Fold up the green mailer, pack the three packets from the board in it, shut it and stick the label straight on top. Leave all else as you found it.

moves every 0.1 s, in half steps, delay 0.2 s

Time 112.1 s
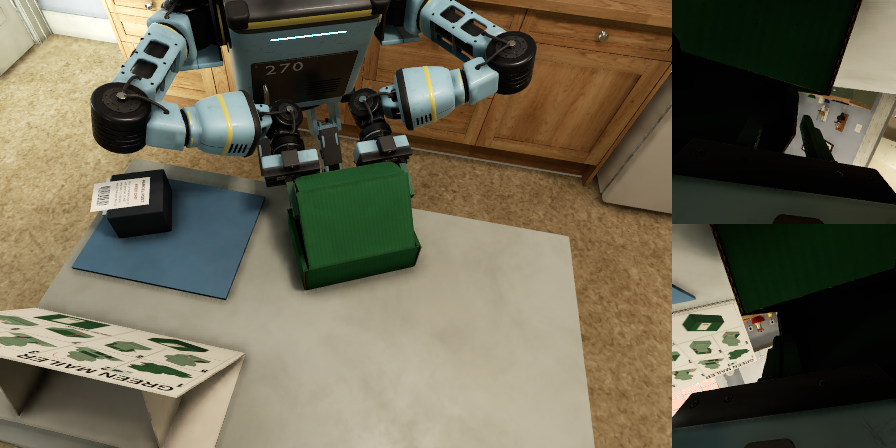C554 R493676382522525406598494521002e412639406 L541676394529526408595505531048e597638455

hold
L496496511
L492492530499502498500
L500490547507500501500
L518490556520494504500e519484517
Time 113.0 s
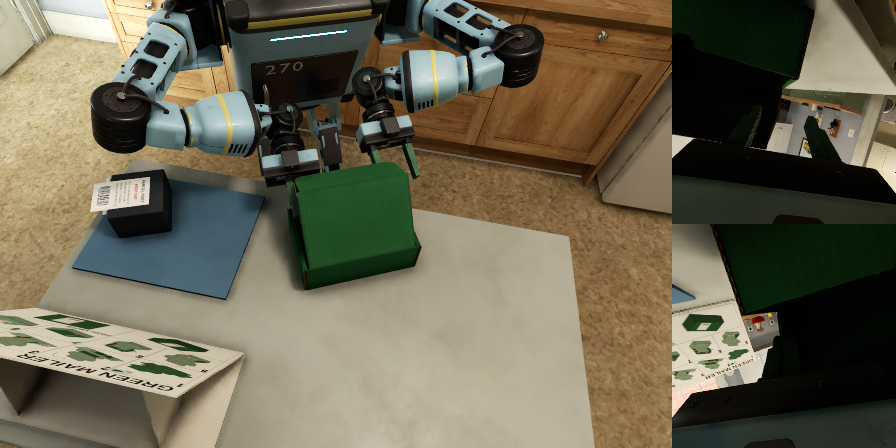C554 R493676382522525406598495522002e412639406 L543673405530535412594503533060e602635459

L527474500532526507500
L505456493523546502500
L495452489521556501500
L492450488519558502500
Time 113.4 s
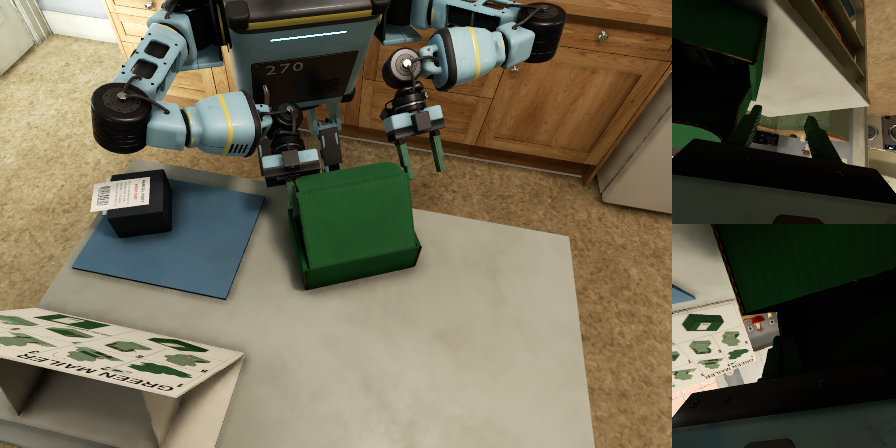C554 R493676382522525406598495522002e412639406 L556672408528565429593499535060e614629474

L492450488518558500500
L492450488516560501500
L485454487519558498500e493478499
L471462485522554490500
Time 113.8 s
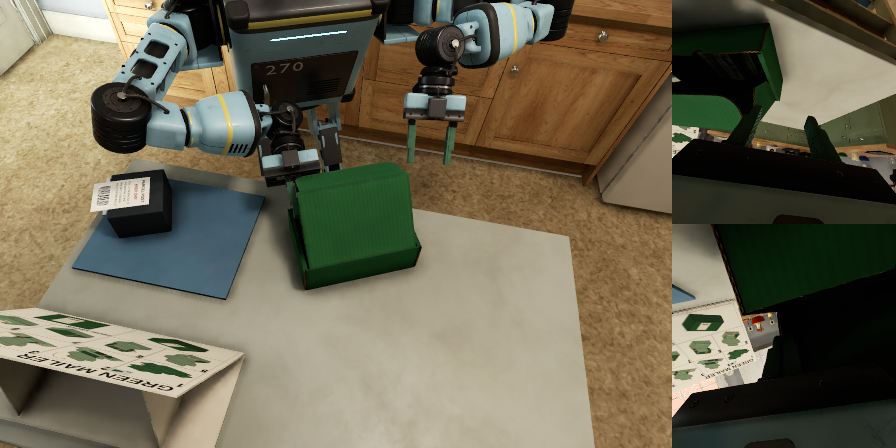C554 R493676382522525406598495522002e412639406 L554660406495577436599497489060e620626485

L453472481525550479500
L442480477526546472500
L438486477529544468500
L436488478528544466500
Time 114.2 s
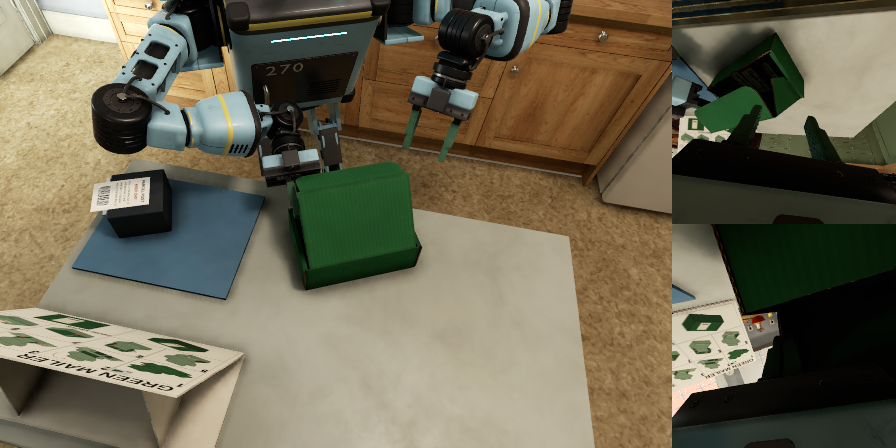C554 R493676382522525406598495521002e412639406 L550652403478586453588497453060e615620478

L431494473525546470500
L427506469524548475500e388482425
L421520465524550480500e380492431
L416530461521552483500
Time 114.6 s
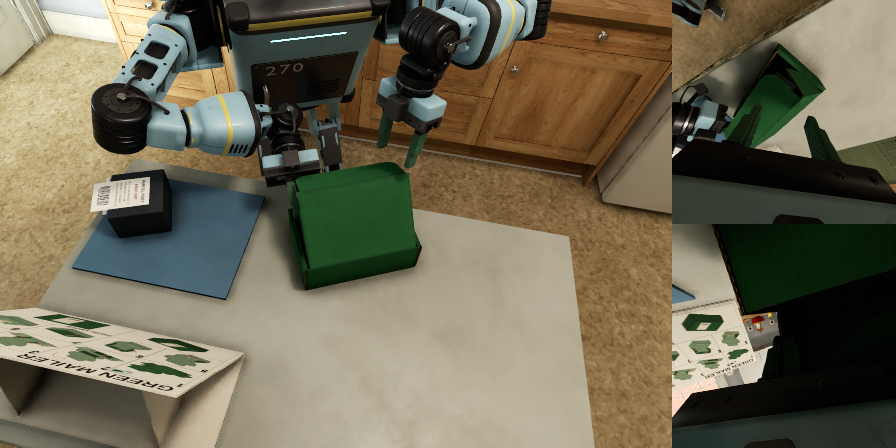C554 R493676382522525406598495522002e412639406 L533649397490598482561492421060e594613458

L435544467514540489500
L471558485506518495500
L498550496
L504524500
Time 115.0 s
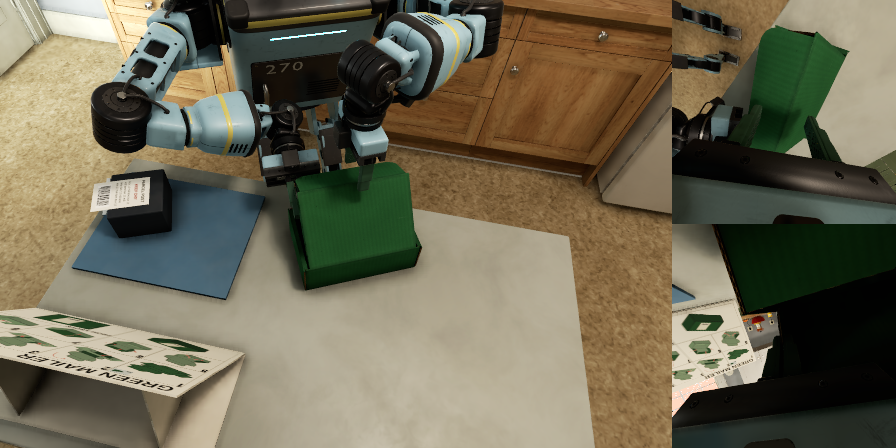C554 R493676382522525406597495522002e412639406 L516655390500600500529500404060e568614445

hold
hold
R501504497503500501524
R499502503
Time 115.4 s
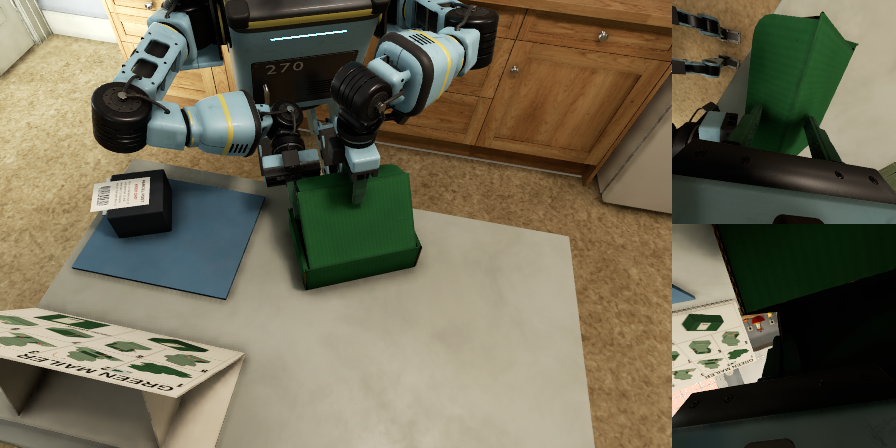C554 R493676382522525406598495522002e412639406 L516661390500600501527501404060e569618444

R495498522502500504500 L500502500
R491490545502500504500e510492497 L501502502
R478492551513502505500e498490501
R463496542527508509500e481486502 L501500502
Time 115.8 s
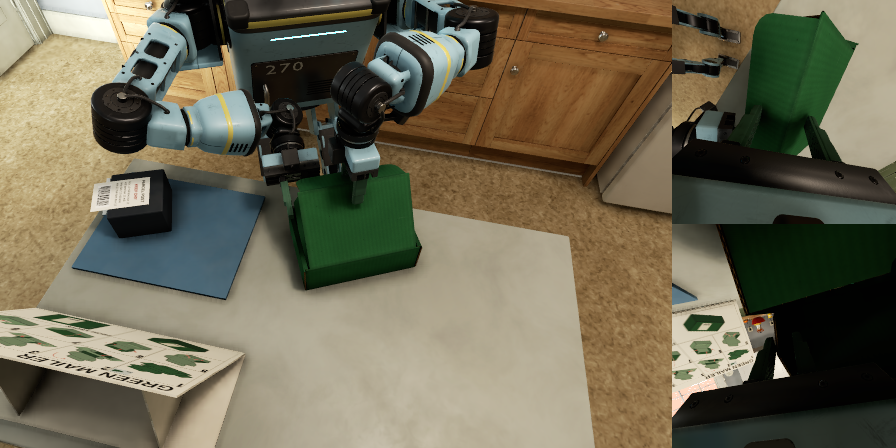C554 R492676384522526406598496522026e412639406 L516662390500600501527500404060e569618444

R446504513541516511500e460484508 L499500503
R439512485554520510500e434486514 L499504503
R445512473555506500500
R457514470550490489500 L501502502
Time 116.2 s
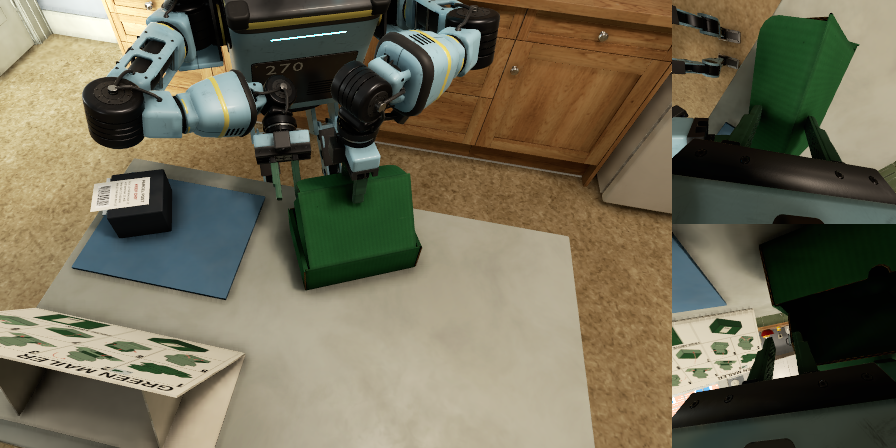C554 R485676392515544412599498515026e408636407 L516662390500600500527500404061e569618444

R466516467545478478500 L499502503500502500500
R480514463544470472500 L499502503
R503512456548474484500 L499502503
R526510454552478502500 L501502502
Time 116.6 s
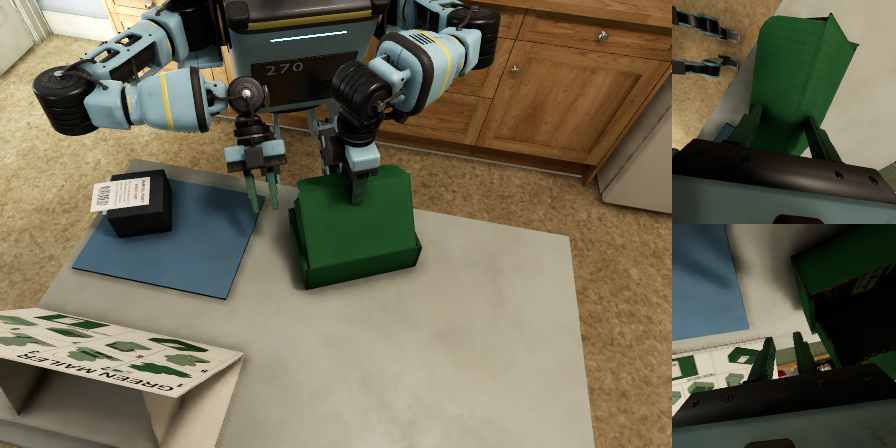C554 R475679386522574436597486517026e385636416 L516662390500600500527500404061e570618445

R541510456552482510500e570482461 L503504501
R543510459551486513500
R542516464546486513500 L501502502
R548526470542488513500 L502502504
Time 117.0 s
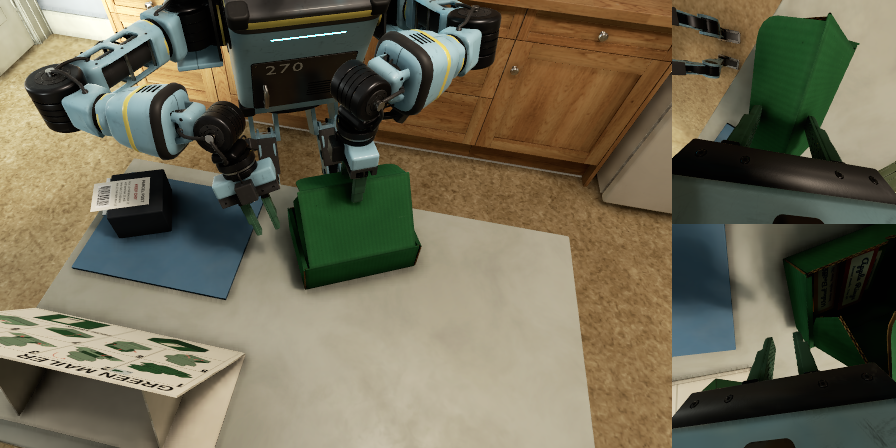C554 R479681376532590472593474525026e387636415 L516662391500600500526500404061e570618445

R544532476532490511500
R526534490516496506500 L501502502
R508530498 L499508503495500498500
R498520501 L496522506484500494500e520492510
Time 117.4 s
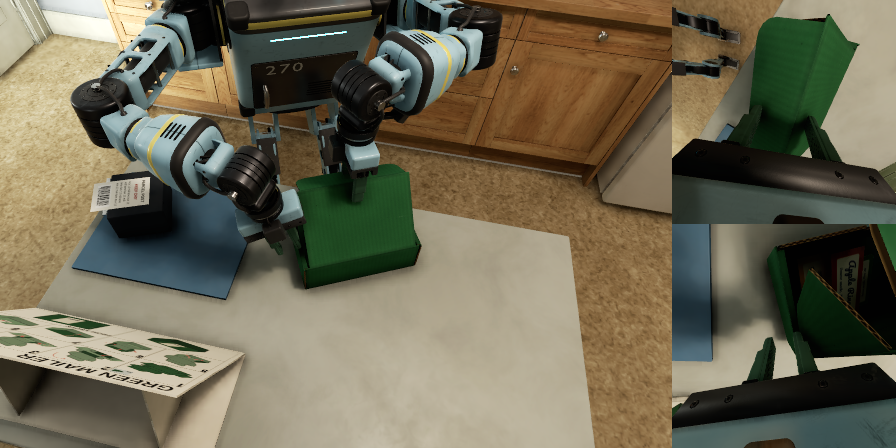C554 R488686369524597505593476526026e409637407 L516662391500600500526500404061e571618445

L497536504474500493500
L502542499470500492500
L503544496470500492500
L503542492471500492500
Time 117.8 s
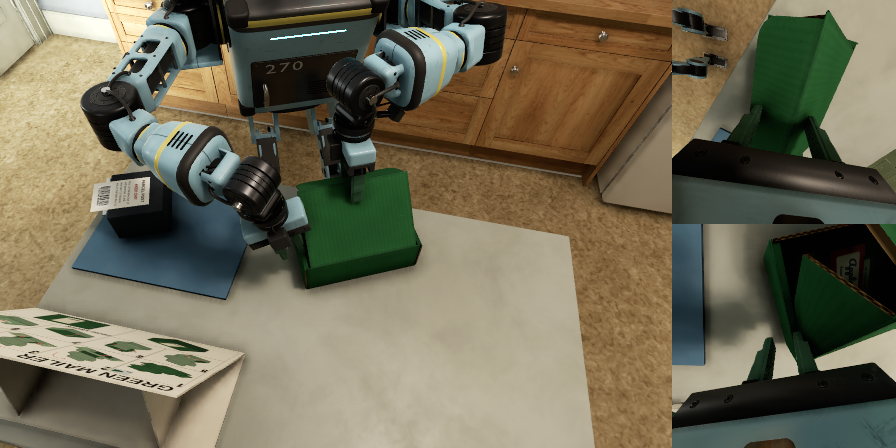C554 R489688369525597506593475525026e410638407 L516665392503600491526491404061e574617446

L503538492477502493500
L502524495488500497500
L502510495497500499497
L502506495502500499509
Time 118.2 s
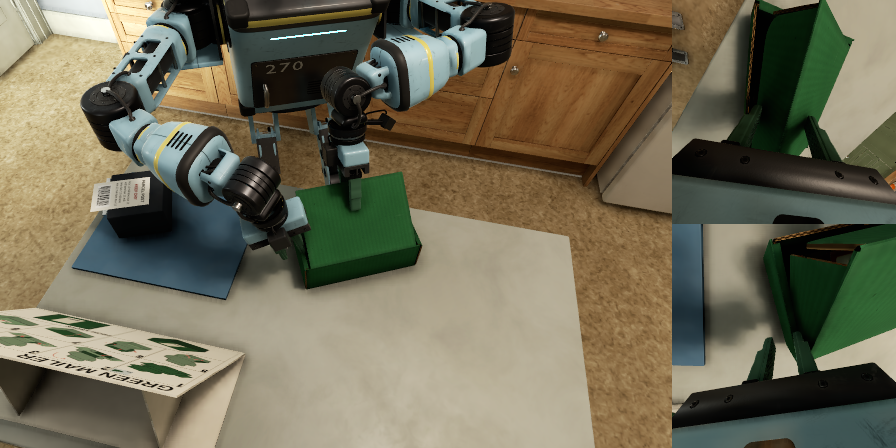C554 R489688369525597506593474525026e410638407 L516673392509595469525468409061e578618447

hold
hold
hold
L500520504513500505500
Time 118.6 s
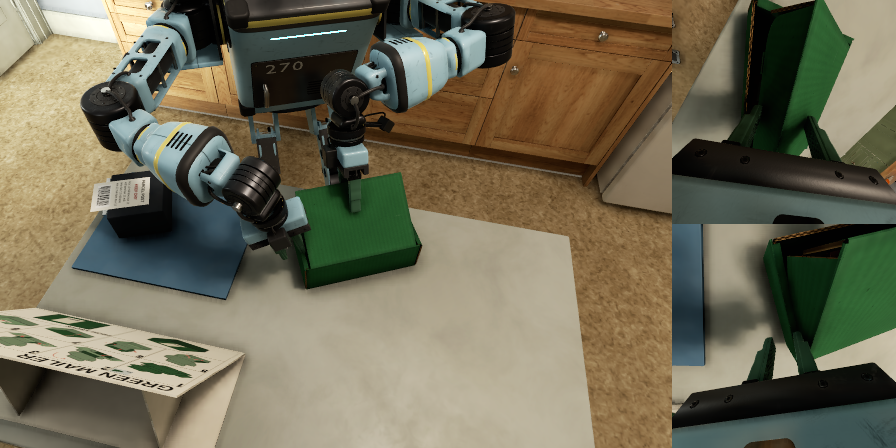C554 R489688369525597506593474525026e410638407 L516675392510593465525464410060e578618447

L499534512526500507500
L499534516538500510500
R497516499 L497526517549500514500e482526486
R491496495 L498524514556500515500e472530483
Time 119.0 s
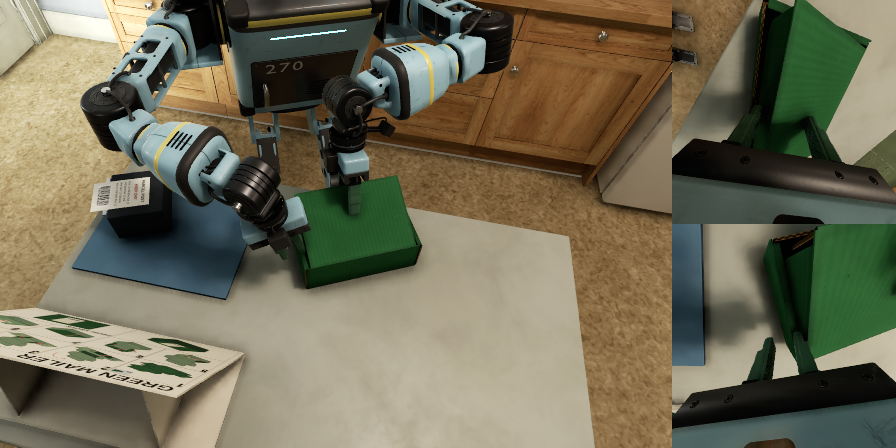C554 R489688369525597506593474525026e410638407 L516679394506597477526476406060e578621447

R476470492 L499522512553500512500e466540481
R451434495501500497500 L499520507534500510500
R430412507503498488500 L499520503515500504500
R416412519505500482500e410472530 L499514503
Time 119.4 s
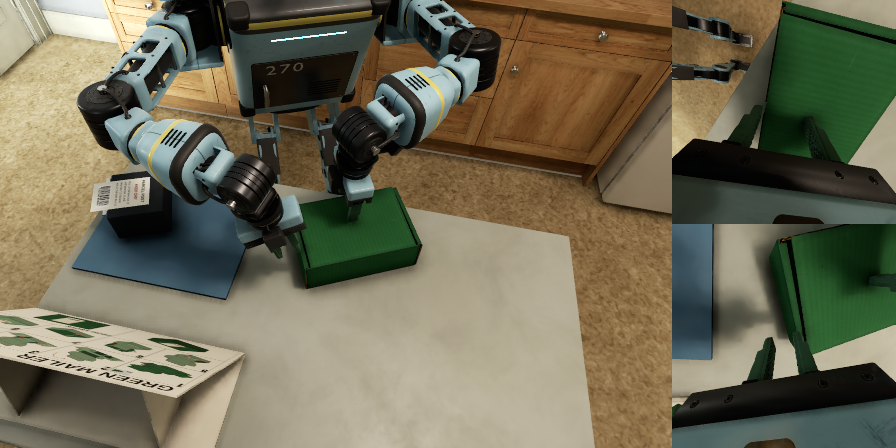C554 R486683367524597507593475525026e409637407 L516683396496599513526513404060e573628443

R408422525506500481500
R396454528507500479500
R387488533507500477500
R381500533507500474500
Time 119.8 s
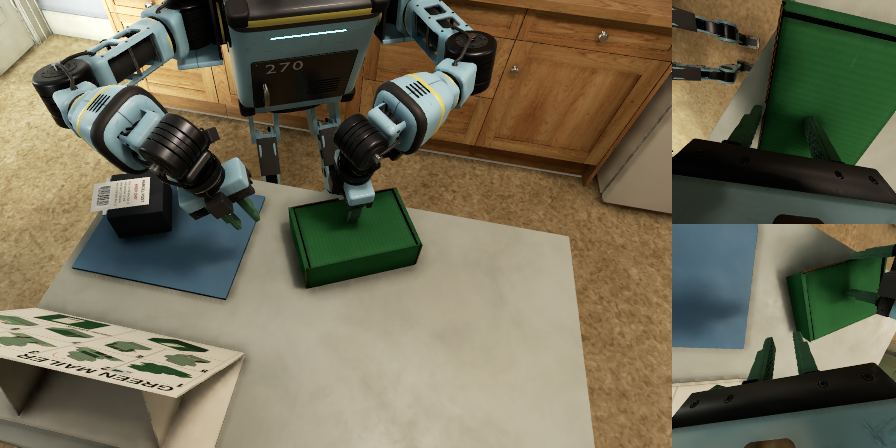C554 R467665372537592510589462525026e391632413 L516685396496599515526516405060e571630443

R381500533507498474500
R382502533508498476500
R382502533508500476500 L499510503505500502500
R382502531508500476500
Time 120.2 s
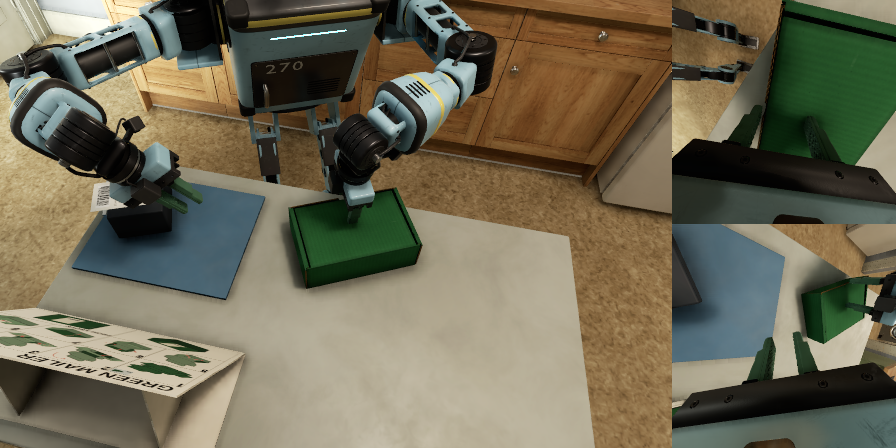C554 R441664379554583515580444523026e367638429 L516685396496599515526516405060e572630443

R381506529508498476500
R386524526507498477500
R391542526507500479500
R392540526507500479500
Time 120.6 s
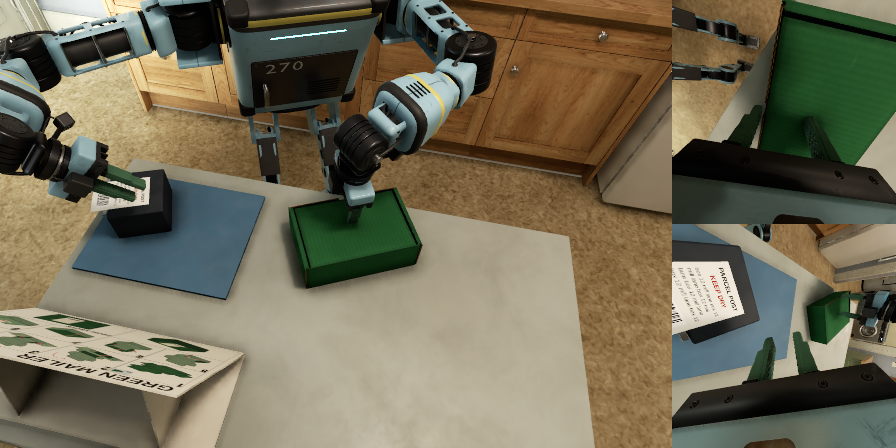C554 R414666386568570519568429520026e353640446 L516685396496599515526516405060e571630443

R388524525507500479500
R385502525506500479500
R389488523506498479500
R434490514503498488500
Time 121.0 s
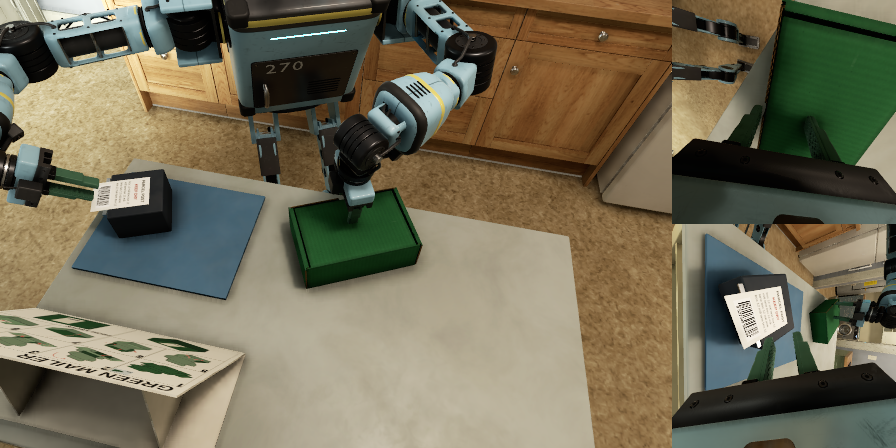C554 R393672391578558522556419516026e348641457 L516685396496599515526516405060e571630443

R481498502
R502500499
hold
hold
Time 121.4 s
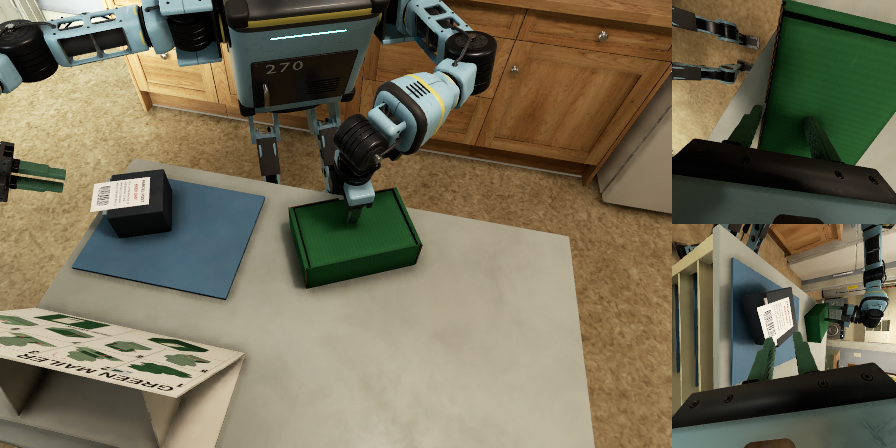C554 R377671395583550523548413514026e347641458 L516685396496599515526516405060e571630443

hold
R501500497
R502500495
hold
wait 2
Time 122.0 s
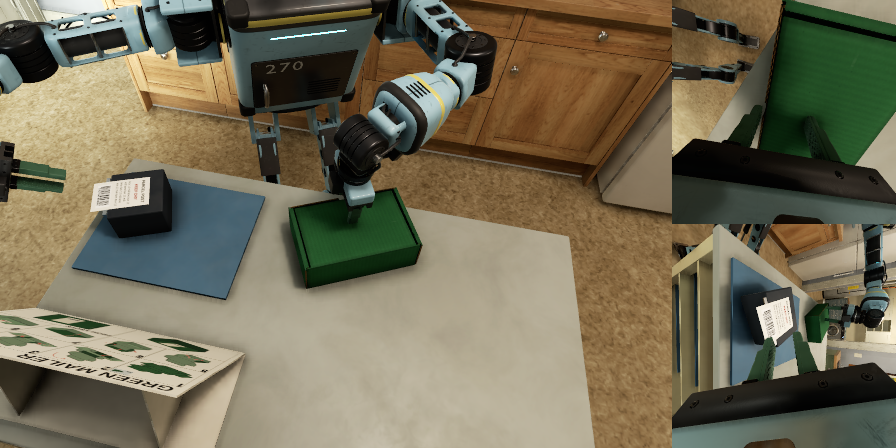C554 R377671394583550524548414514026e348641457 L516685396496599515526516405060e571630443

R503528501506500484504 L498478501503500501476
R508554503509500469500 L496448497501500502500
R511562504510500466500 L493434481494500505500
R513556505509500469500 L490438469486500509500
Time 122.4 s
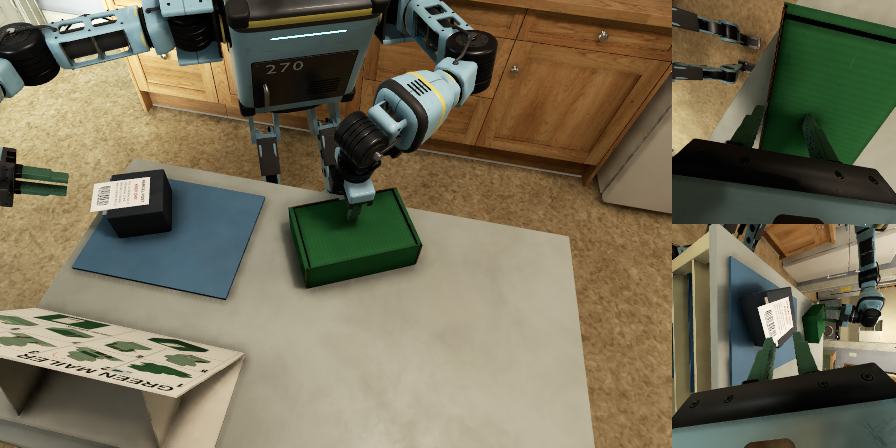C554 R378675394587543525541409512030e348642456 L516681396496599516526516405049e571629443

R521538507507500479500 L491444464483498511500
R529520508503500488500 L491448464482498509500e495470504
R531510509502500495500 L491446464480498510500
R531504509 L489444463480500510500
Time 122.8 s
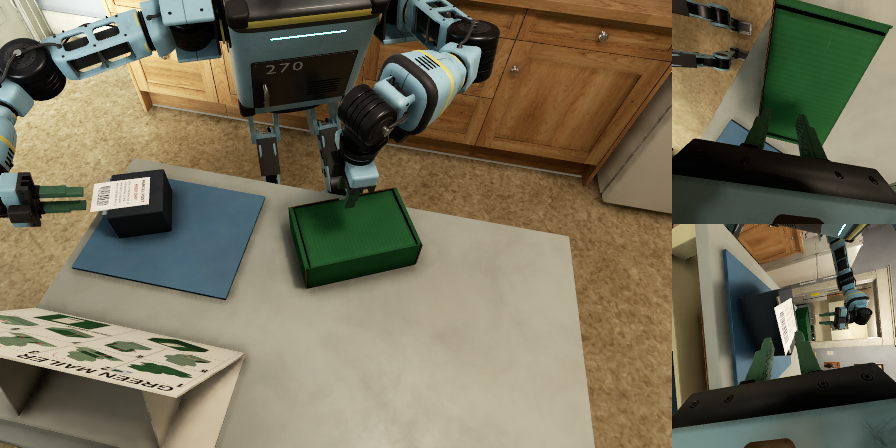C554 R381685395593524527523403506030e350648452 L514669391490599507526509404036e571624443

R523500507 L493460472486500507500
R510500502
hold
L500502500
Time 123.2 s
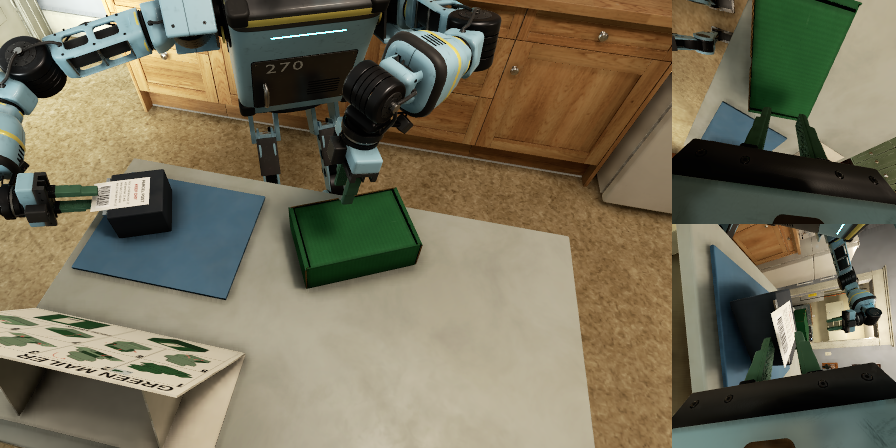C554 R388686397594521527520402505030e349649455 L512658383484598494526498404036e570619444

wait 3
R499502503
hold
hold
R500500500500500500470
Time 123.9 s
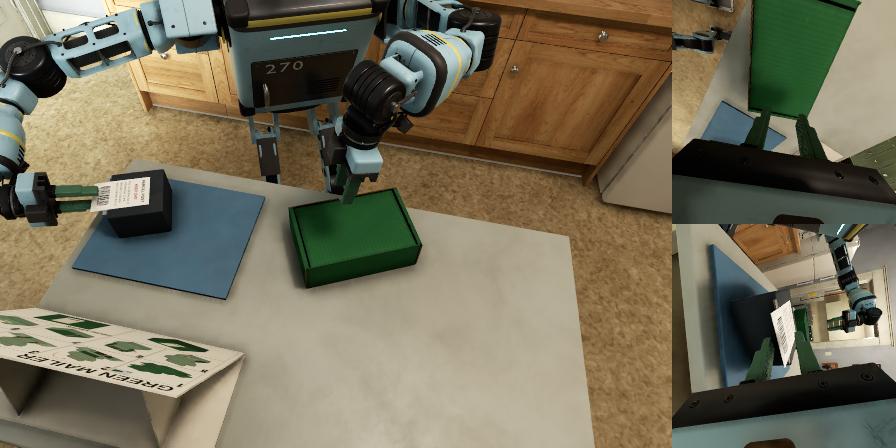C554 R388686397594521527520402505030e349649455 L512658383484598493526498404036e570619444

hold
hold
hold
hold
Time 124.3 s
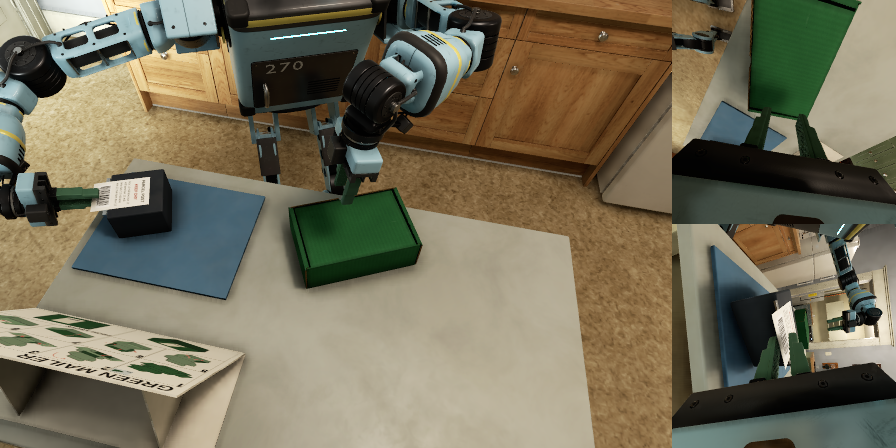C554 R388686398594521527520402505014e349649455 L512658383484598493526498404036e570619444

hold
hold
hold
hold
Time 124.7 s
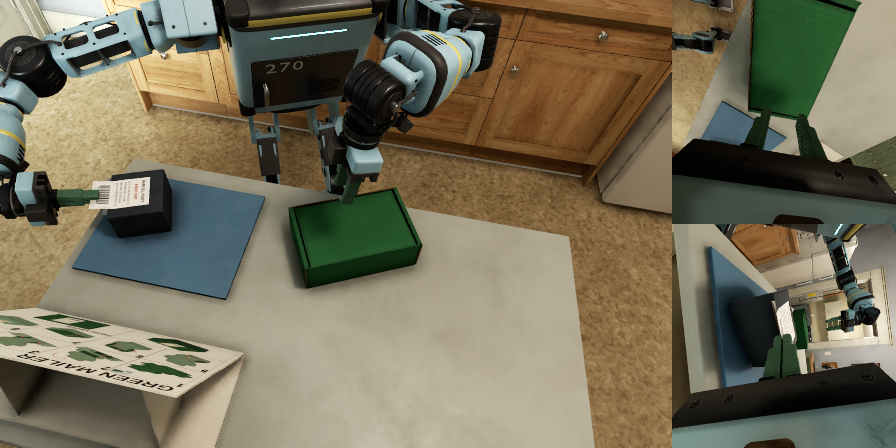C554 R388685398594520527520402505000e349649455 L512658383484598493526498404036e570619444

R500494500
R500478500
R495444498
R488414497499498503500
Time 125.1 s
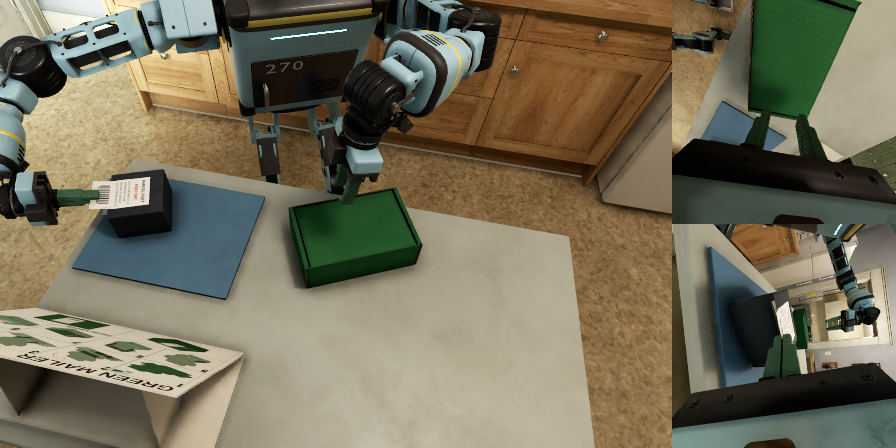C554 R388685398594520527520402504000e349649455 L512658383484598493526498404036e570619444

R494428496499500503500
R509464496500504500500e496498511
R520486495e497508508
R525492497500506500500e494510512
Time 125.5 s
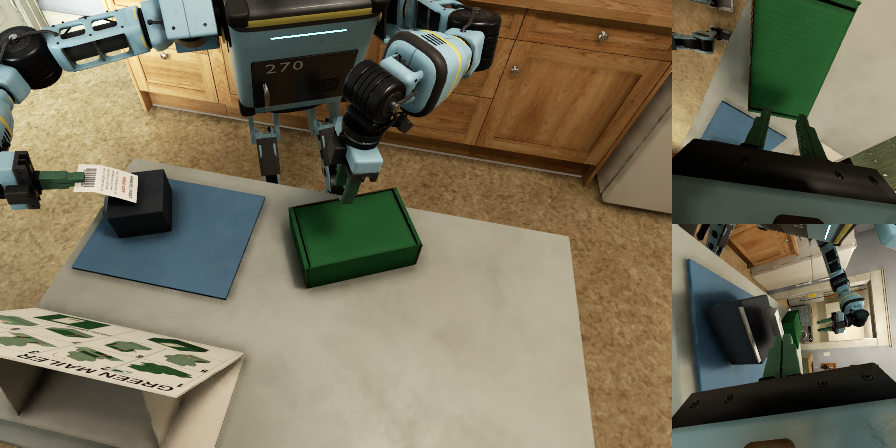C554 R386670397594522527521402506000e348644457 L512658383484598493526498404036e570619444

R525488497499506498500e495504513
R525484497499506498500e495502513
R525490497500506500500e495504509
R530492494500506500500e497516512
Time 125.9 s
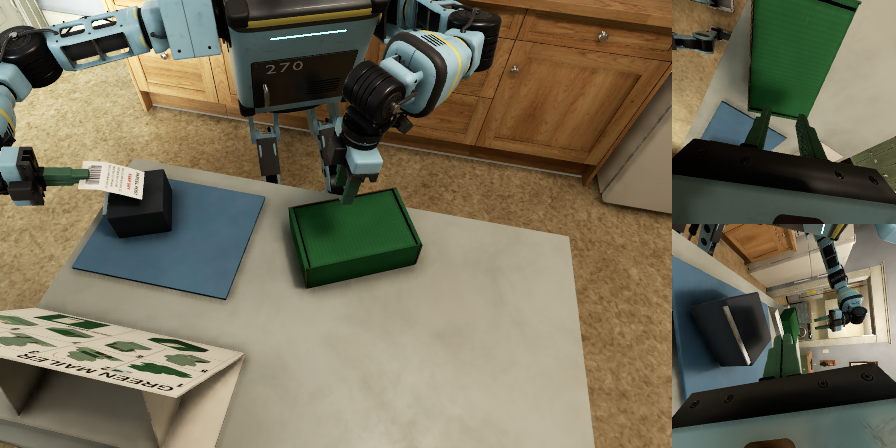C554 R390668396595521524521402505000e347645460 L512658383484598493526498404036e570618444

R548490494499512498500e498548519
R564492495499516498500e501570526
R573492494500520500500e507576523
R589494490499524498500e515584522
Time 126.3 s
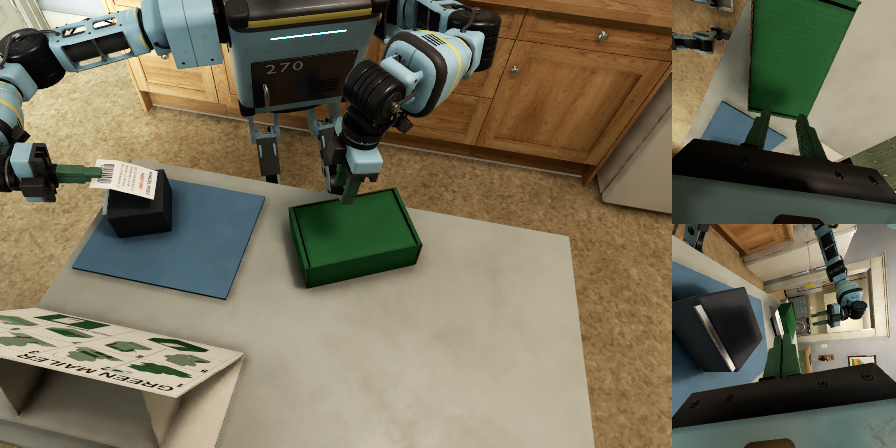C554 R398666395596521518521402503000e346650463 L512658383484598493526498404036e570619444

R601496489501528497500e516570519
R609496487501530497500e510540515
R609500487499530498500e503518510
R609504487499532498500e500500500
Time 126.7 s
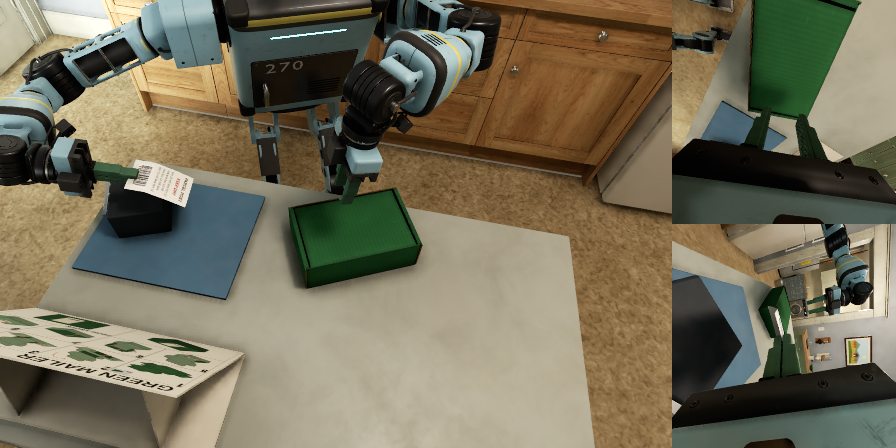C554 R414664394598520503520402500000e349666467 L512658383484598493526498404036e570618444

R605504487499532498500e496480491
R594502488499530498500e493462481
R583502488500528500500e498456468
R566502490500522500500e498458468
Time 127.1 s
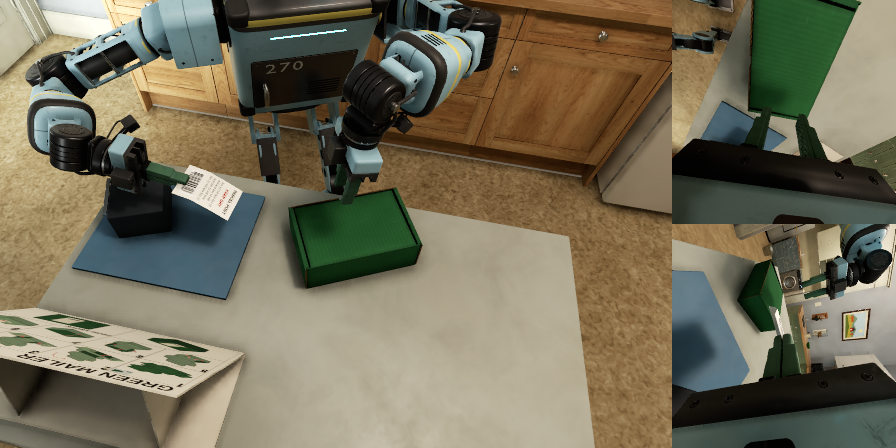C554 R438664391596519481518402496000e349666467 L512658383484598493526498404036e570619444

R543502492500516500500e500466473
R528504493500512500500
R523504493500510500500
R520502490500510500500
